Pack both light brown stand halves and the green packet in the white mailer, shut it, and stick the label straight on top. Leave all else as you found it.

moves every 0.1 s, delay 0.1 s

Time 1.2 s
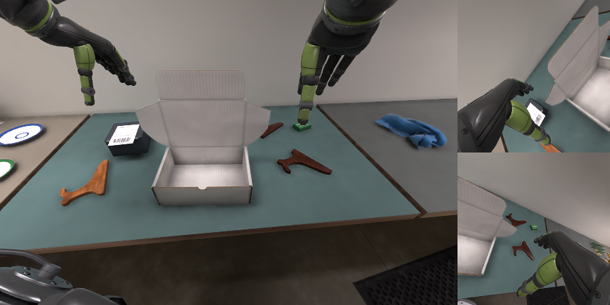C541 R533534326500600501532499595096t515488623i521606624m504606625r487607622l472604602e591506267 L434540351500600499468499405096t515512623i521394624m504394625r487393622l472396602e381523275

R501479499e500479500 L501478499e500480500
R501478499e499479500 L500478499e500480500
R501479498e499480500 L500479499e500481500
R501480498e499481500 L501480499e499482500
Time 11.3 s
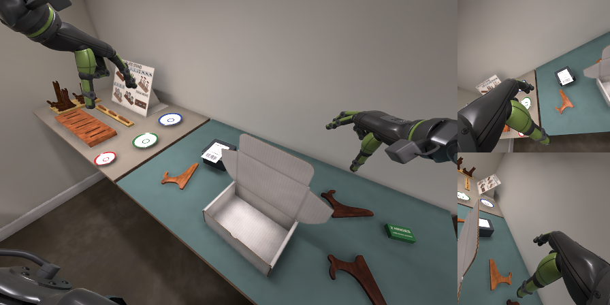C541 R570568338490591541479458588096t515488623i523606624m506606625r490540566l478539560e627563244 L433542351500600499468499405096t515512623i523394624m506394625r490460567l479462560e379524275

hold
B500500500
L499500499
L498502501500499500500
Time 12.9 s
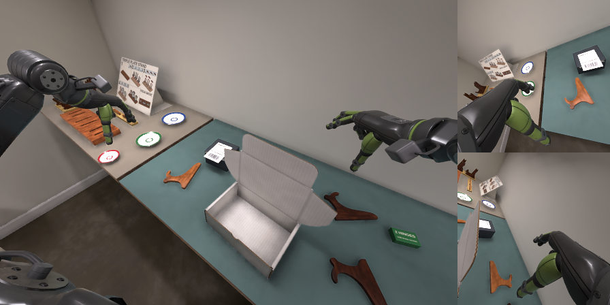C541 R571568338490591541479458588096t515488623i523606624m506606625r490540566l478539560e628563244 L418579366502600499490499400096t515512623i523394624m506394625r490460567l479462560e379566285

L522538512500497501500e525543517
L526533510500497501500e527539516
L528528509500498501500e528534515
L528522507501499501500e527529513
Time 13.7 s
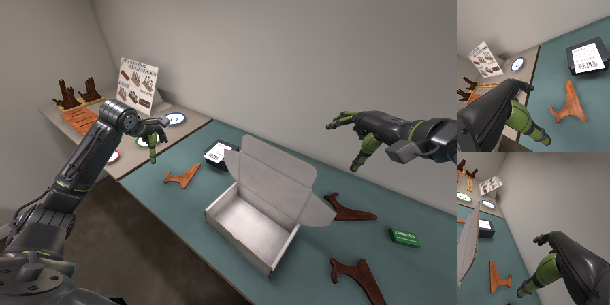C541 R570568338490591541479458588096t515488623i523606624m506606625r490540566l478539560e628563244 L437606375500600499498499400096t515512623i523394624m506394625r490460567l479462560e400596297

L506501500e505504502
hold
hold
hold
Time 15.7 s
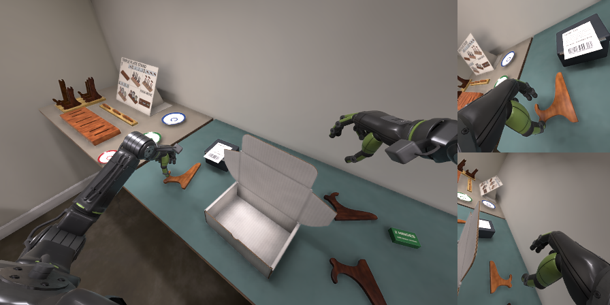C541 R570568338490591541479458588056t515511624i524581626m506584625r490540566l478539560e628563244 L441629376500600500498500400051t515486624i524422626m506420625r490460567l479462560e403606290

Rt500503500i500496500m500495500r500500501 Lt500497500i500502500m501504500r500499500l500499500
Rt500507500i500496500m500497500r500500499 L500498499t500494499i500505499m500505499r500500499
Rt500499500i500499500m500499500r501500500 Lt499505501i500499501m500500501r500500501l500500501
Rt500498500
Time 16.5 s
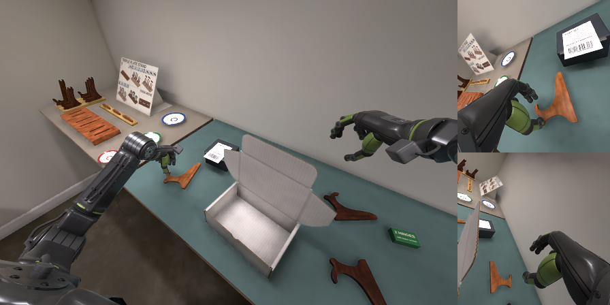C541 R570568337490591541479458588048t515516624i524578625m506579625r491540566l479539560e628563243 L441629376500600500498500400041t515481624i523425626m506425625r490460566l478460560e403606290

hold
L501507499
L502516498
L502524498
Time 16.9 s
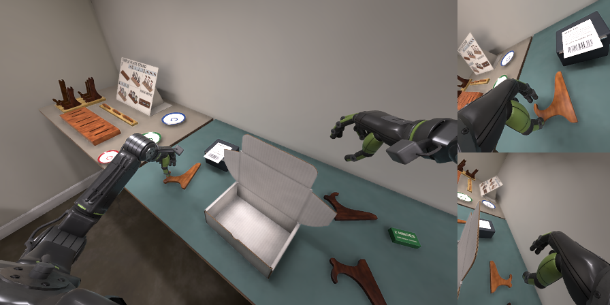C541 R570567337490591541479458588048t515515624i524578625m506579625r490540566l479539560e628563243 L441631376500600500498500400041t515481624i523425626m506425625r490460566l478460560e403607290

L501527498
L500523498
L500517499
L500513499
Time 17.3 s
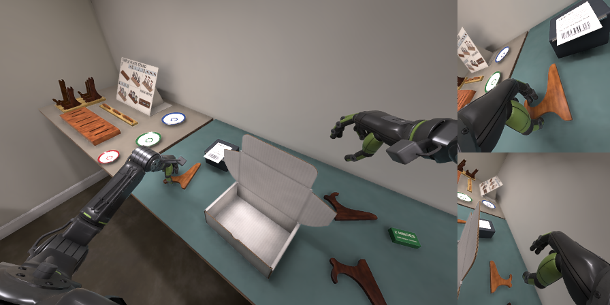C541 R570567337490591541479458588048t515515624i524578625m506579625r490540566l479539560e628563243 L441642376500600500498500400041t515481624i523425626m506425625r490460566l478460560e404610286

L500509499
L500506498
Li501499500
Li501499500
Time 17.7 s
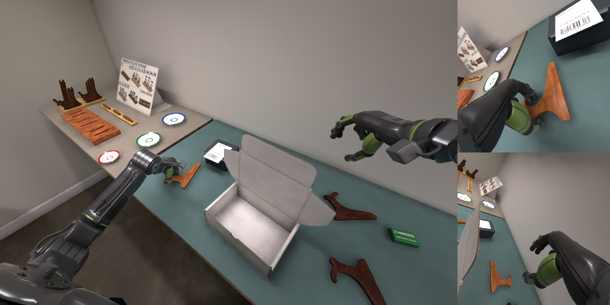C540 R570567338490591541479457588048t515515624i524578625m506579625r490540566l479539560e627563244 L441644376500600501498501400040t515481624i523426626m506425625r490460566l478461560e404611286

hold
Lt500495500i500505500m500505500
L500503498
L500500498i500505500m500505500
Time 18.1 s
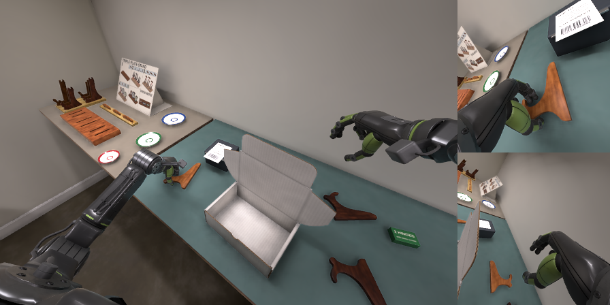C541 R570568338490591541479458588048t515515624i524578625m506579625r490540566l479539560e627563244 L441644376500600501498501400039t515481624i524427626m506428625r490460566l478460560e405611286

Lt500495500i500506500m500505500
Lt500496500i500506500m500505500
L500500497t500496500i500506500m500505500
L500500497t500496500i500507499m500505500
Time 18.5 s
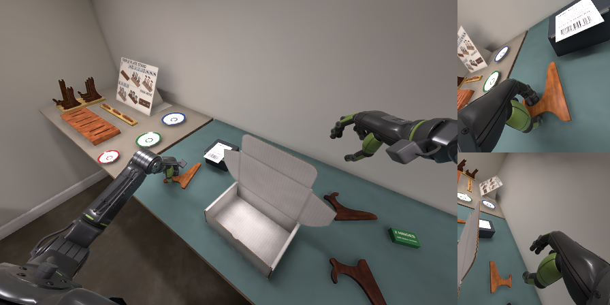C541 R570568337490591541479458588048t515515624i524578625m506579625r490540566l479539560e628563243 L441644376500600501498501400027t515475624i524432626m506434625r490460566l478461560e405611285

Lt500501500i500507500m501500500
Li500506500m500499500
Lt501495499i499502499m500503499r500500499
Lt501486497i499503498m499507498r500500497l501500498
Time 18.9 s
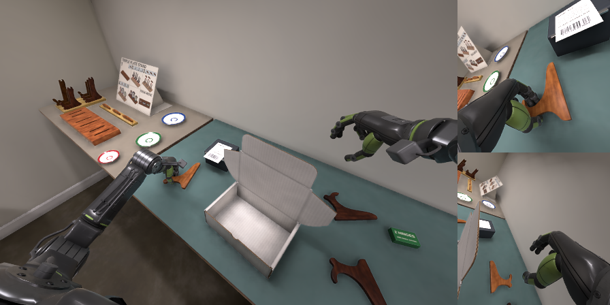C541 R570567337490591541479458588048t515515624i524578625m506579625r490540566l479539560e628563244 L441644376500600501498501400025t515476624i524438626m506435626r490460566l478461560e405611285

R500499499 Lt502480495i499506497m500509497
Li499507498r500500497l501500497
L499498499i499509498r500500497
L500491499m499508497r500500497l501500498
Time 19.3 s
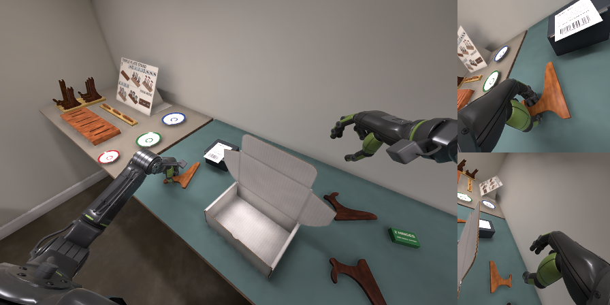C541 R570567337490591541479458588048t515515624i524578625m506579625r490540566l479539560e628563244 L441644376500600500498500400021t515472624i524437625m507437625r490460563l479460557e405611285

L500480499500501500500r500500497l500500498
L498466496500502500500
L495456491500503500500r500499497l500500498
L490453482501507500500
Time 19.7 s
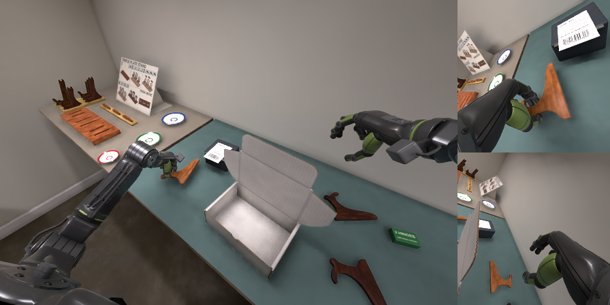C541 R570568337490591541479458588048t515515624i524578625m506579625r490540566l479539560e628563243 L440634374500600500496500400020t515472624i524437626m506437625r490460560l479460555e403609287

L485456474500511500500r500499498l500499498
L484459469500514500500
L488461467500515500500r500499498l500499498
L502467467499516500500
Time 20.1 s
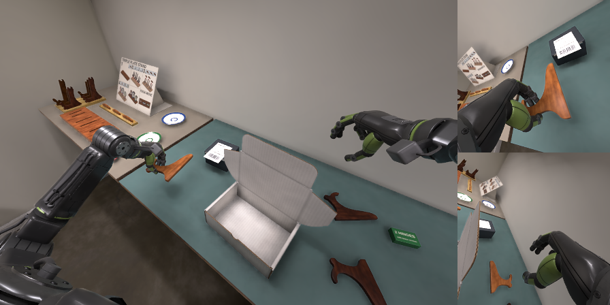C541 R570567337490591541479458588048t515515624i524578625m506579625r490540566l479539560e628563243 L435615363499600501479501402020t515472624i524437626m506437625r490459557l478459552e392600283

L517476468499518500500
L532486471500518500500t501483495r499499499l500499499
L542494475500518499500
L548500479499517499500
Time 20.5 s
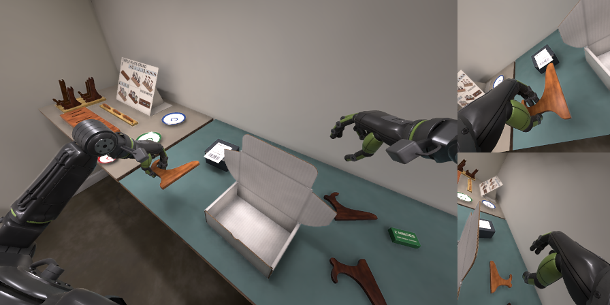C541 R570567338490591541479458588048t515515624i524578625m506579625r490540566l479539560e628563244 L444606350499600501454500411020t515472624i524437626m506437625r490458556l478458551e388596280

L550504481499515500500
L551506483500514500500e521511522
L551507484500513499500e528516522
L551507485500513499500e531517522
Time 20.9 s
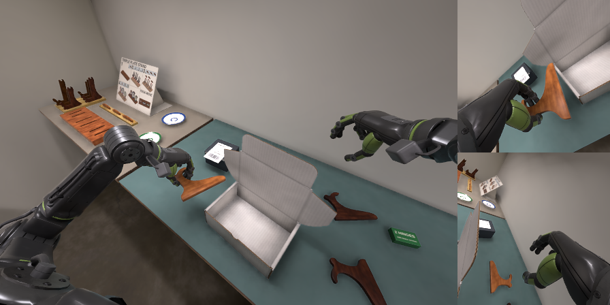C541 R570567338490591541479458588048t515515624i524578625m506579625r490540566l479539560e628563244 L466609343499600500435499424020t515472624i524437626m506437625r490457555l478458551e394598288

L551507485500514499500
L551508484500514500500
L550508484500513500500
L549507485500513499500
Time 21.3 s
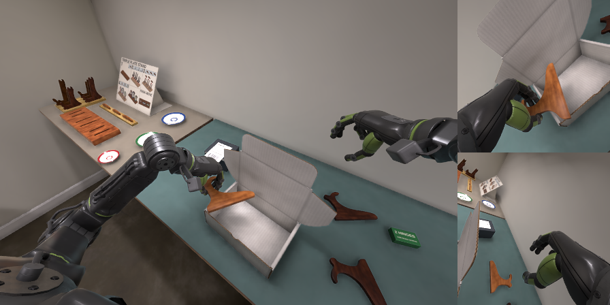C541 R570567337490591541479458588048t515515624i524578625m506579625r490540566l479539560e627563244 L488613336499600500421499439020t515472624i524437626m506437625r490457555l478458551e408604298

L547507485500513499500
L538506488500510499500
L526503491500507499500
L513501495
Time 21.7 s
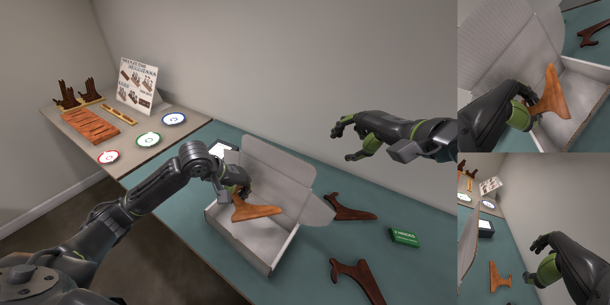C541 R570567337490591541479458588048t515515624i524578625m506579625r490540566l479539560e627563244 L507616331499600500411499454020t515472624i524437626m506437625r490457555l478458551e423608304

hold
hold
hold
hold
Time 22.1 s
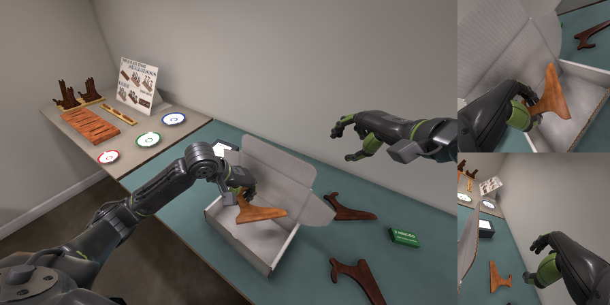C541 R570567337490591541479458588048t515515624i524578625m506579625r490540566l479539560e627563243 L509616330500600500411500455020t515472624i524437626m506437625r490457555l478458551e426609305

hold
hold
L498499500
hold
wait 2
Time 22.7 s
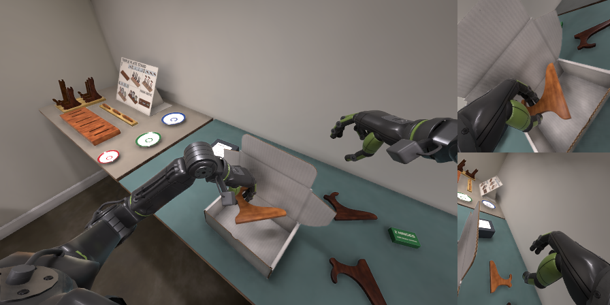C541 R570567337490591541479458588048t515515624i524578625m506579625r490540566l479539560e627563243 L509616330500600500411500455020t515472624i524437626m506437625r490457555l478458551e426609305

L500511498500501500500
L500525498
L500537498500501500500
L499543498
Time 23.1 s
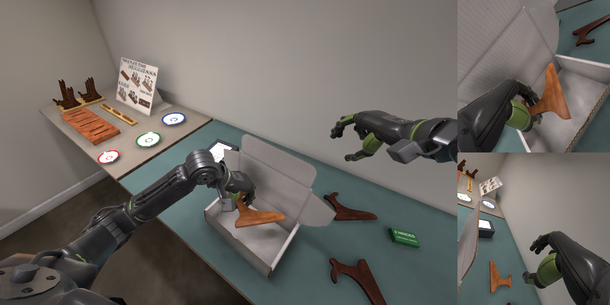C541 R570567337490591541479458588048t515515624i524578625m506579625r490540566l479539560e627563243 L509624330500600500410500456020t515472624i524437626m506437625r490457555l478458551e424611302

L499539499
L499530499e497510484
L499521499
L500514499
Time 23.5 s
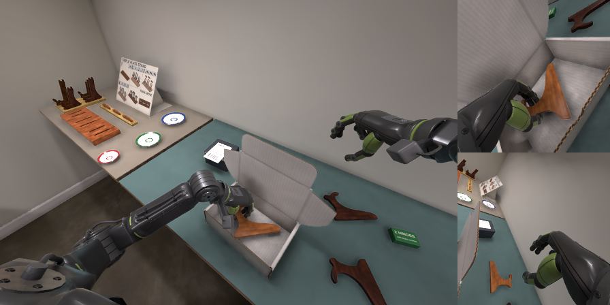C541 R570567337490591541479458588048t515515624i524578625m506579625r490540566l479539560e627563244 L509640330500600499410499457020t515472624i524437626m506437625r490457555l478458551e421616294

L500507499
hold
L499499499
hold
Rt500503500i500497500m500496500 Lt501487497i499507498m500506498
Rt500507499m500497499l500500499 Lt500496499i500502499m500502499
Rt500503500m500497500l500499500 Lt500501500i500499500m500499500
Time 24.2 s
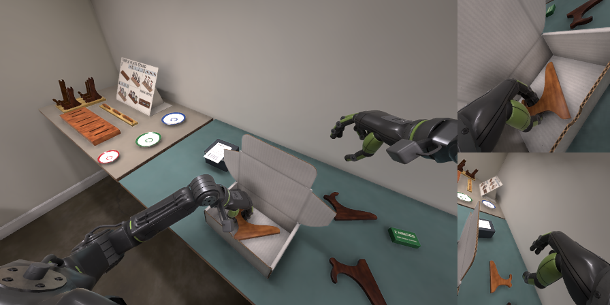C541 R570567337490591541479458588047t515516624i524578625m506578625r490540566l479539560e627563244 L509643330500600500410500456021t515472624i524437626m507437625r490457555l478458551e421617292

Rt500509499i500495499m500496499r500500499l500500499 Lt500503500i500497500m500497500
Rt500499501i500499500m500500501r501500500l500500501 Lt500504500i500495500m500495500
Lt500505500i500491500m500493500r500501504l501502504
Rr500500501 Lt500502500i500494500m500495500l500501503
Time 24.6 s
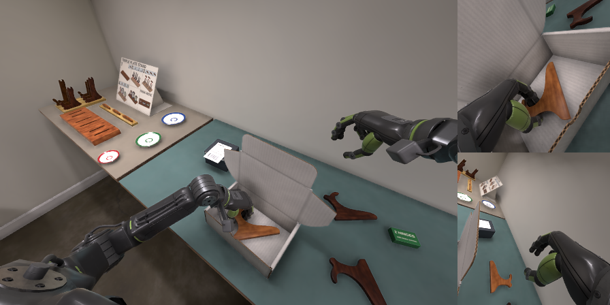C541 R570567337490591541479458588035t515523624i524573625m506573625r490540565l479539559e627563244 L509643330500600500410500456027t514476624i524434626m507434625r490457555l478458551e421617292

Rt500498500i500501500 Li500498500r500502507l501502506
R499500500l500500499 L499498500r500501504l500501503
R500509504498499499500 L500490500l500500503
R501520510496497499500 L500479499r500500502l501500502
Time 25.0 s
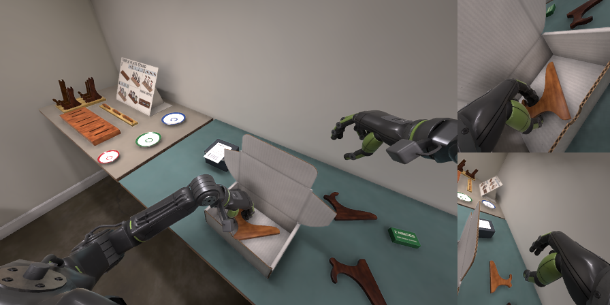C541 R570568338490591541479458588041t515519625i524575625m506575626r490540566l478539560e627563244 L509643330500600500410500456034t514478624i524429626m507429625r490460562l478461556e421617292

R501531518493495498500 L500466499l501500502
R502540522492494498500 L499456500r500500502
R502544524492494497500 L498451500r500500502l500500501
R503545524491494497500 L494452501
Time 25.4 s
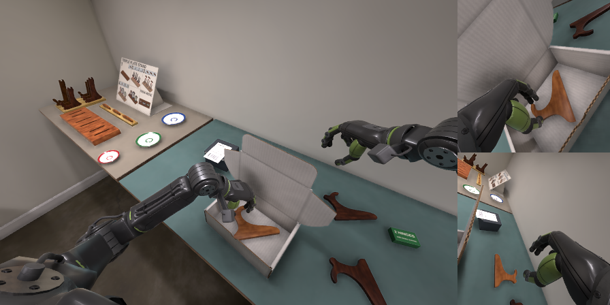C541 R571581345490594532472467590041t515519625i524575625m506575626r490540566l478539559e625567249 L509629330500600500410500456034t514478624i524429626m507429625r490460564l479461559e423614298

R502544524491493497500 L480463505
R502544523492493496500 L468476509
R501543523492494496500e481508526 L468488509
R501543524492494496500e478507527 L475496507
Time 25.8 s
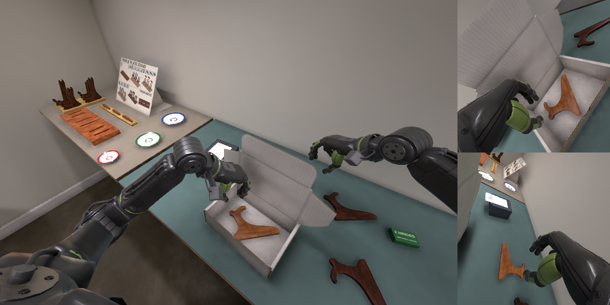C541 R573602355492598517462481590041t515519625i524575625m506575626r490540566l478539559e618573258 L501613332500600500410500456034t514478624i524429626m507429625r490460566l478461559e419607304

R502542524493494495500 L487499504
R503542522493494495500
R503533518494495497500 L500499499
R502523512496497498500
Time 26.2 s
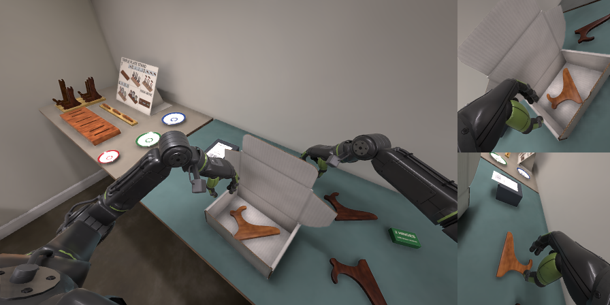C541 R574621366498600504452495588041t515519625i524575625m506575626r490540566l478539559e607577271 L495613334500600500410500457034t514478624i524429626m507429625r490460566l478461559e414605302

R502510505499499498500
R501502500
hold
hold
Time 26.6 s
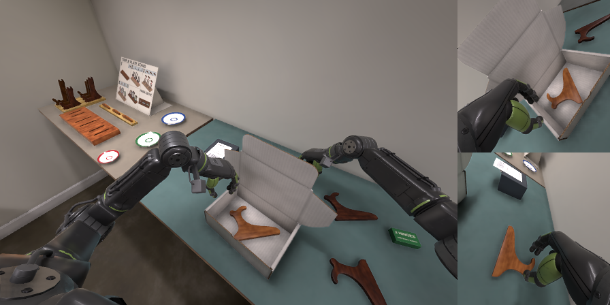C541 R575628369500600500450500586041t515519625i524575625m506575626r490540566l478539559e601578275 L495613334500600500410500456034t514478624i524429626m507429625r490460566l478461559e414605302

hold
hold
L501499499
hold
L501499499
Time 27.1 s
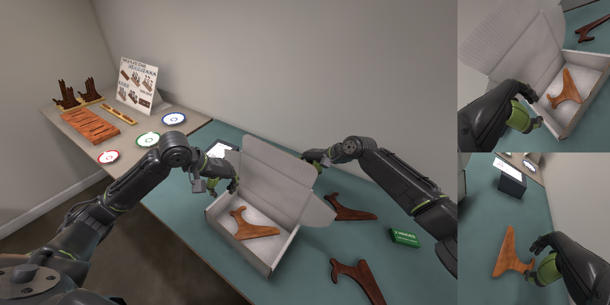C541 R575628369500600500450500587041t515519625i524575625m506575626r490540566l478539559e601578275 L495613334500600500410500456034t514478624i524429626m507429625r490460566l478461559e414605302

hold
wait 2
R500507498
R500516497
R500524497
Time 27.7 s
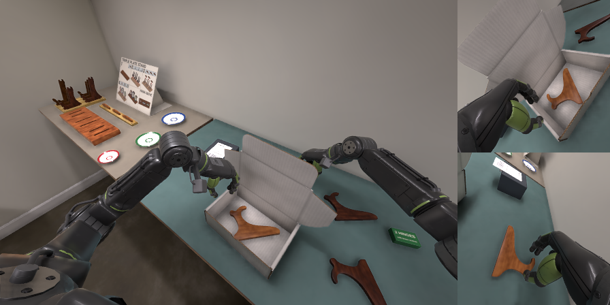C541 R575629369500600500450500587041t515519625i524575625m506575626r490540566l478539559e601579275 L495613334500600500410500456034t514478624i524429626m507429625r490460566l478461559e414605302

R500527498500500500500
R500524498
R500517498
R500512498
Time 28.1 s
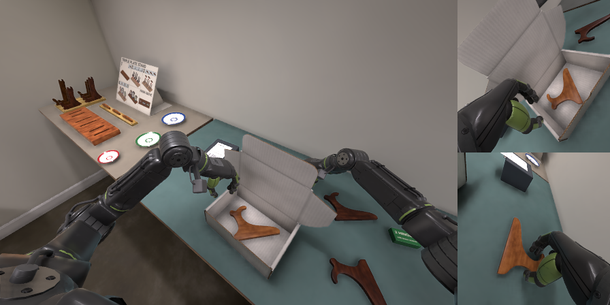C541 R575641369500600500450500587041t515519625i524575625m506575626r490540566l478539559e598584275 L495613334500600500410500456034t514478624i524429626m507429625r490460566l478461559e414605302

R500509498
R501509497
hold
hold
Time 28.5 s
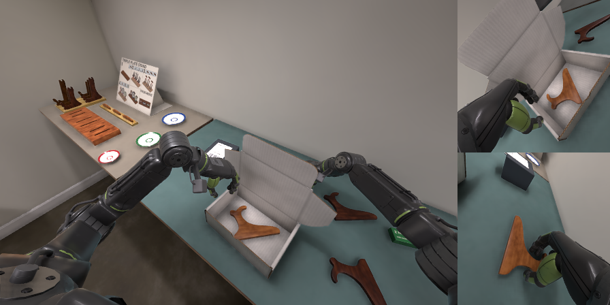C540 R575643370500600501450499587041t515519624i524574625m506574625r490540566l478539559e598585276 L495613335500600500410500456034t514478624i524429626m507429625r490460566l478461559e415605303

R501504498t500505500i500496500m500496500
R501500497
R501499497t500506500i500496500m500496500
Rt500505500i500495500m500496500
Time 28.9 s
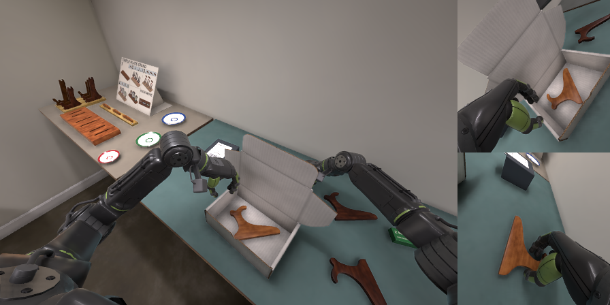C541 R575643369500600500450500587035t515522625i524572625m506571625r490540566l478539559e597585276 L495613335500600500410500456034t514478624i524429626m507429625r490460566l478461559e415605302

Rt500505500m500496500
Rt500505500i500495500m500496500
Rt500505500i500495500m500496500
Rt500500499i500499500m500496500
